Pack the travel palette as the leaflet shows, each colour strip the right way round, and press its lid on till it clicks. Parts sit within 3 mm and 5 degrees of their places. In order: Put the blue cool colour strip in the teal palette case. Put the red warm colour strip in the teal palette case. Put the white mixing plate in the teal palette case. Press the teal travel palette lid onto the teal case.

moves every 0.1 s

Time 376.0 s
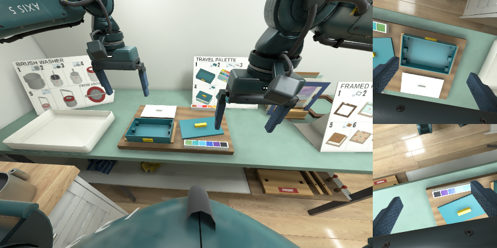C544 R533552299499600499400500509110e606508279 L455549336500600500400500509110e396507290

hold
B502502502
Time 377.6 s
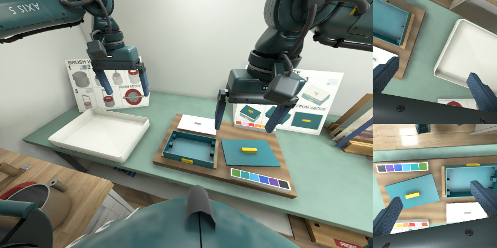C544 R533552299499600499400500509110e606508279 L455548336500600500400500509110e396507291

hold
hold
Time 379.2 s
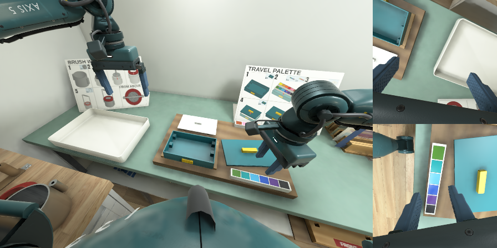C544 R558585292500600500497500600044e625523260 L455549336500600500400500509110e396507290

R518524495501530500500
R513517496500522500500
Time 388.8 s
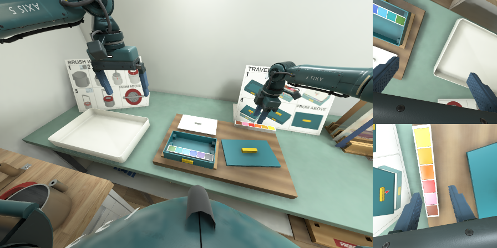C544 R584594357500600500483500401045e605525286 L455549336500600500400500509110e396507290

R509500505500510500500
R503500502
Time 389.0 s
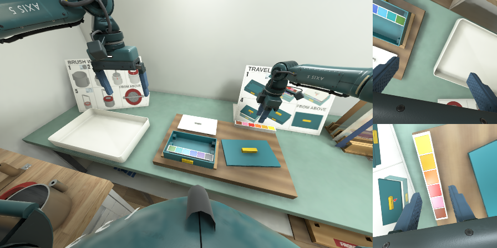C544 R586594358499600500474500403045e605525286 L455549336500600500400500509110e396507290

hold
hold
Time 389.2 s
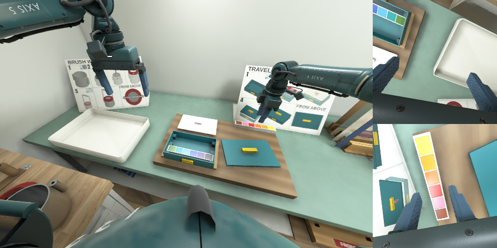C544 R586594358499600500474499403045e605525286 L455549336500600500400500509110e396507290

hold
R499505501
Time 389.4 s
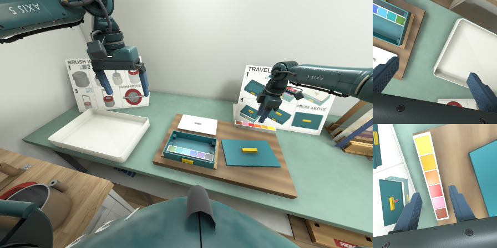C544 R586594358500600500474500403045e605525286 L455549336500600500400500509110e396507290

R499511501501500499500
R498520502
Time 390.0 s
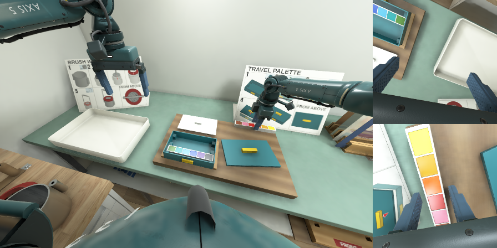C544 R585606359500600500474501403045e604531288 L455549336500600500400500509110e396507290

R500509500
R500504500
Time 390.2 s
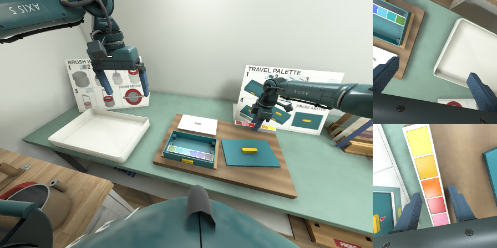C544 R585609359500600500474501403045e604532288 L455549336500600500400500509110e396507290

hold
hold
R500500500500500500475
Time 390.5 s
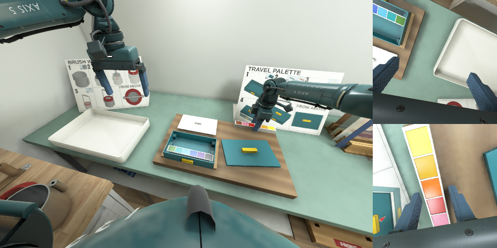C544 R585609359500600501474501403045e604532288 L455549336500600500400500509110e396507290

hold
hold
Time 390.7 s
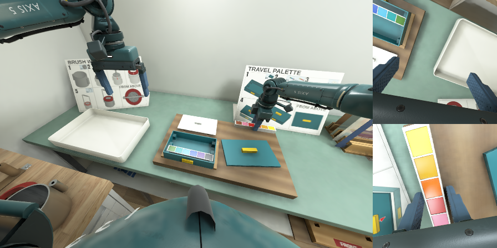C544 R585609359500600501474501403038e604532288 L455549336500600500400500509110e396507290

hold
hold
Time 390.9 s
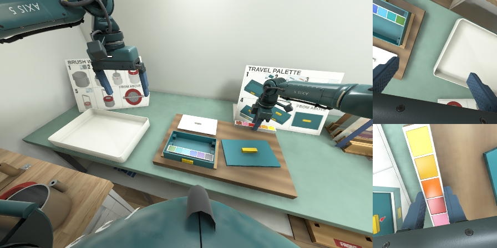C544 R585609359500600501474501403030e604532288 L455549336500600500400500509110e396507290

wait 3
R500493500
R500484500
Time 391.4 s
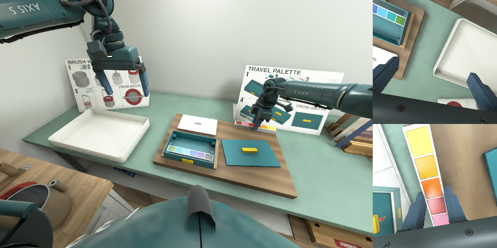C544 R585608359500600500474500403030e604532288 L455549336500600500400500509110e396507290

R500472500
R499467499500498500500
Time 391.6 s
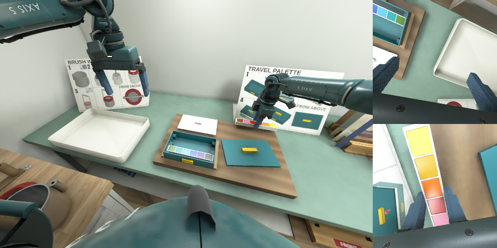C544 R585604359500600501474501403030e604529287 L455549336500600500400500509110e396507290

R493472498500492500500
R486483495499485500500
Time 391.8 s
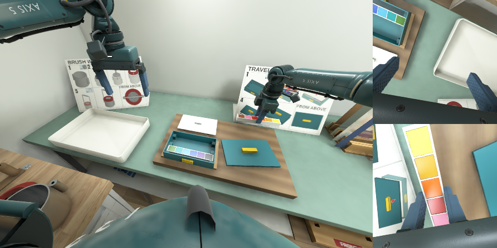C544 R584596358500600501479501402030e605526287 L455549336500600500400500509110e396507290

R478492492499476500500e498492500
R471497490500467500500e498493500
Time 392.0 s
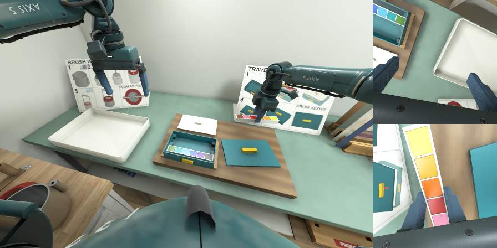C544 R581594357500600500490500401030e604525286 L455549336500600500400500509110e396507290

R466500488500462499500
R465500488500461499500
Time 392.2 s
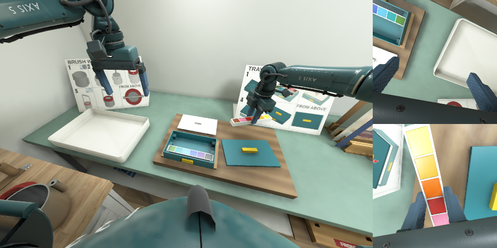C544 R572594354501600501524500403030e604523287 L455548336500600500400500509110e396507290

R465500487500460500500
R465500487499460500500
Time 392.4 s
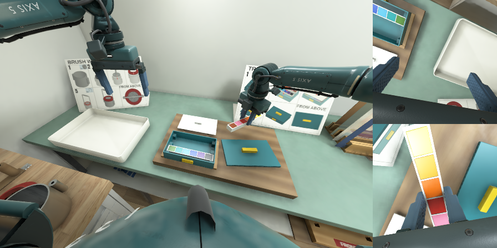C544 R565594351501600501551500414030e603523287 L455548336500600500400500509110e396507290

R465499487500460500500
R465499487500460500500
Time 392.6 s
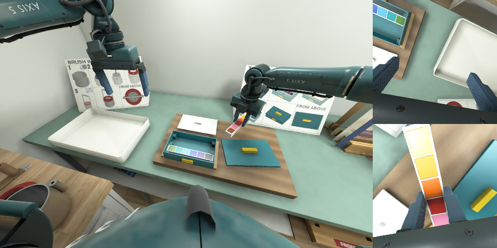C544 R557594348501600501575500433030e601523288 L455548336500600500400500509110e396507290

R465499487500460500500
R465500487500460500500
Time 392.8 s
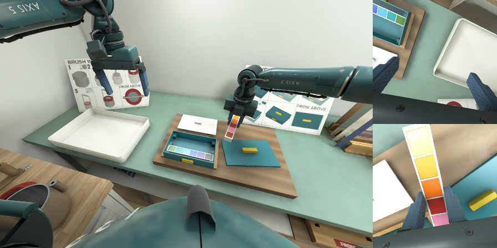C544 R550594346501600502591500458030e600523290 L455548336500600500400500509110e396507290

R464500487500460500500e486497508
R465500487500460500500
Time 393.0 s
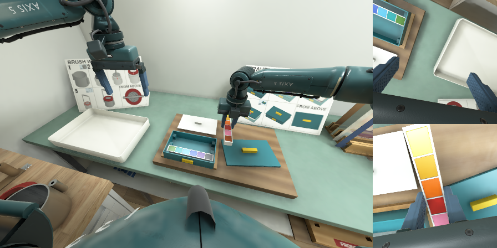C544 R542594343500600502599500487030e597523291 L455548336500600500400500509110e396507290

R465500487500461500500
R465500487500460500500
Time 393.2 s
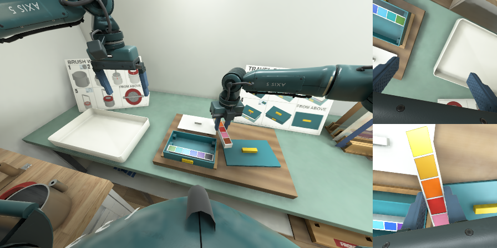C544 R535594340499600502599500517030e594523293 L455548336500600500400500509110e397507290

R464499487501460500500
R464499487501460500500
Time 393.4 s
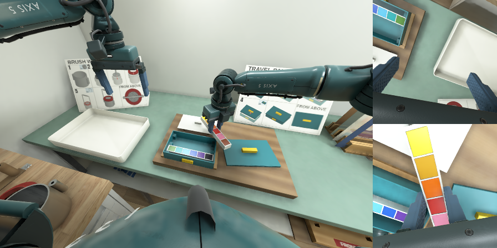C544 R527594337499600503589500545030e590523295 L455548336500600500400500509110e396507290

R465500487500460500500
R465501487500461500500
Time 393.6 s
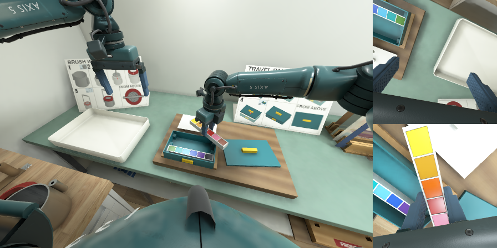C544 R519594334498600502572500570030e586524297 L455548336500600500400500509110e396507290

R467502488500463501500
R471503489500467501500
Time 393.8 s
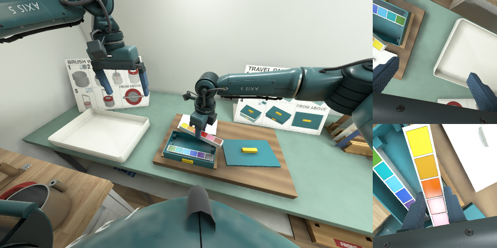C544 R512594331497600502550500587030e581525299 L455548336500600500400500509110e397507290

R480503493500476500500
R488502496500486500500
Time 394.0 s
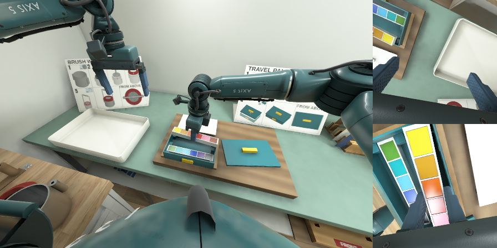C544 R507595330496600501532500595030e578526300 L455548336500600500400500509110e397507290

R494501498500494500500
R498500499500498500500
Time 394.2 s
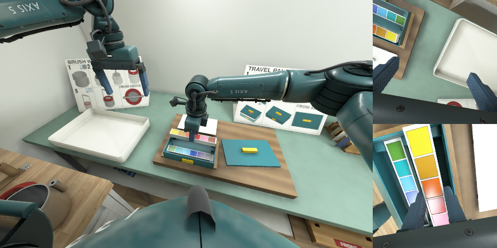C544 R506595329496600501527500596030e577527300 L455548336500600500400500509110e396507290

hold
hold
hold
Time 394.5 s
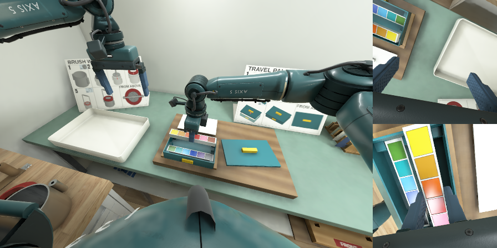C544 R506595329496600501526500597030e577527301 L455548336500600500400500509110e396507290

R501501500500500501500
R501502500499500501500
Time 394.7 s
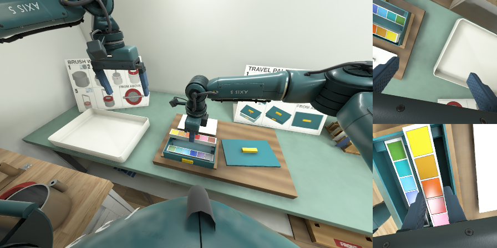C544 R506596329496600501526500597030e577527300 L455548336500600500400500509110e397507290

R501504500499500501500
R501505500499500501500
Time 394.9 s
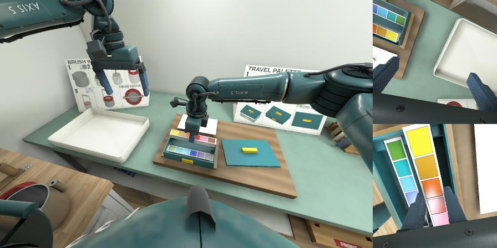C544 R506596329495600500526501597030e578528300 L455548336500600500400500509110e396507290

R501507500
R501508500
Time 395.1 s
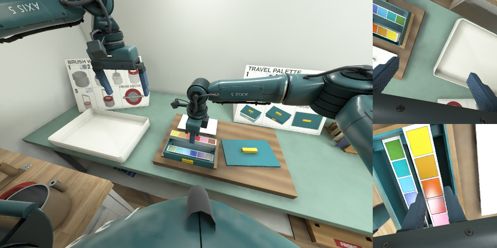C544 R506598329494600500526502597030e578529300 L455548336500600500400500509110e396507290

R500511499500500498500e496500501
R500513499499500497500
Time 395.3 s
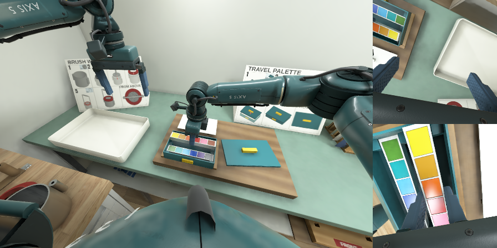C544 R506601329496600499526501597030e577529301 L455549336500600500400500509110e396507290

R500515500499500497500
R500516500
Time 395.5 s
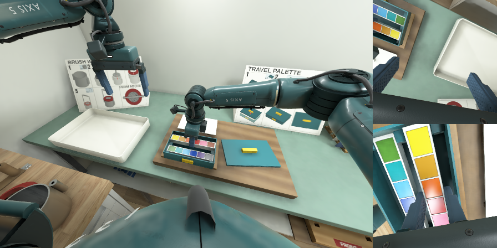C544 R506605329498600499526502597030e575530301 L455549336500600500400500509110e396507290

R500513500
R500509500
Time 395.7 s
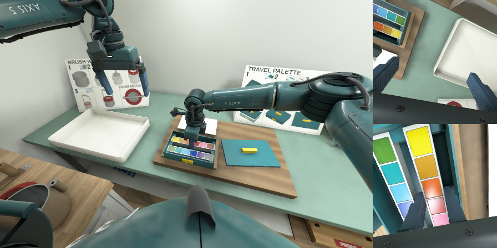C544 R506607329498600499526502597030e575532302 L455549336500600500400500509110e396507290

hold
R500501500
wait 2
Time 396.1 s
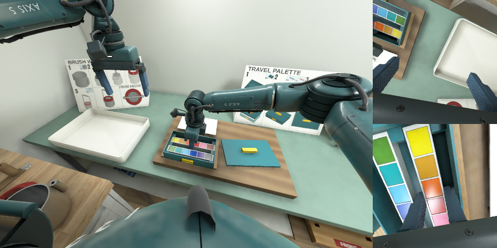C544 R506608329498600499526502597030e575532302 L455549336500600500400500509110e396507290

R500501500500500500510
R500501500500500500504
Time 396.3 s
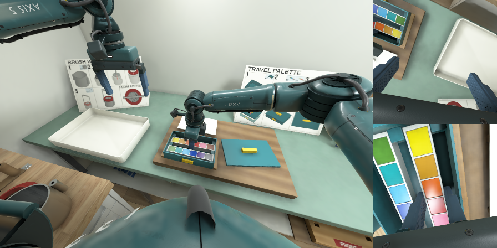C544 R506608329498600499526502597030e575532302 L455549336500600500400500509110e396507290

hold
hold
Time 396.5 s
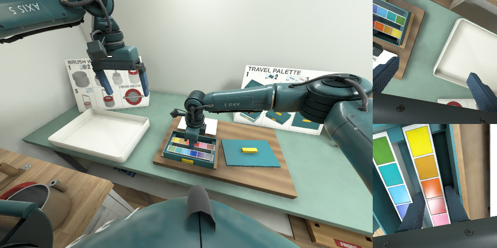C544 R506608329498600499526502597034e575533302 L455549336500600500400500509110e396507290

R500496500
R500490500
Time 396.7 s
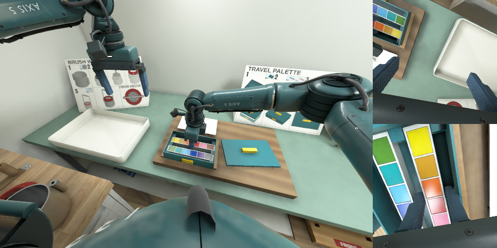C544 R506607329498600499526502597034e575532302 L455549336500600500400500509110e396507290

R500480500
R500470500
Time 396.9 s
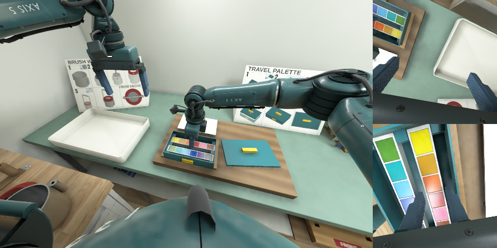C544 R506602329498600499526502597034e575530301 L455549336500600500400500509110e396507290

R501468505
R503474512
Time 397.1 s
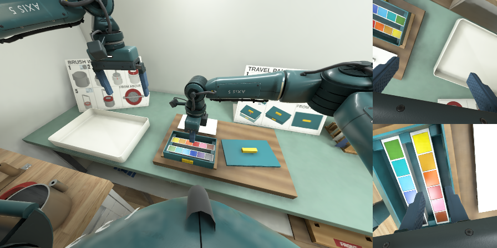C544 R507595331498600499526502597034e576527301 L455549336500600500400500509110e396507290

R505484523500500499497
R508494535
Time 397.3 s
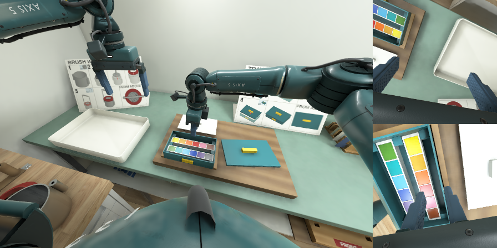C544 R508592336499600499526501597031e575526301 L455549336500600500400500509110e396507290

R510499543500500499497
R512501547
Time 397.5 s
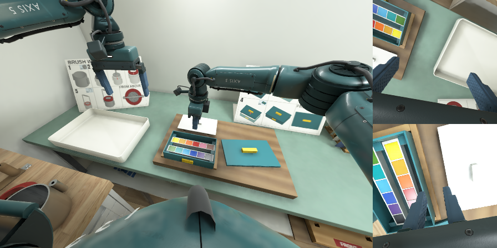C544 R510592346499600499526502597028e572527302 L455549336500600500400500509110e396507290

R511500547501500499500
R510500543
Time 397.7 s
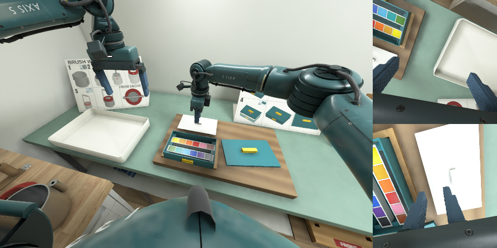C544 R512592356499600499526501597028e567529303 L455549336500600500400500509110e396507290

R507500534501500499500
R505500523
